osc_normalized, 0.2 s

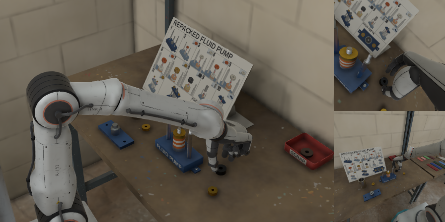R 582 7 48, 0 1 -100, 95 32 1, 48, tips 21 32 176, 34 101 178, 9 101 178, -14 57 94, -30 56 84. Base. Camera -153 -884 1104, 41 68 -60, 86 -52 0

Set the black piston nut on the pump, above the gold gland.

[0.004, 0.003, -0.070, 0.000, 0.000, 0.000, 0.31, 0.000, 0.000, 0.000, 0.000, 0.000, 0.000, 0.000, 0.000, 0.000, 0.000, 0.000, 0.000, 0.000, 0.000, 0.000, 0.000, 0.000, 0.000]
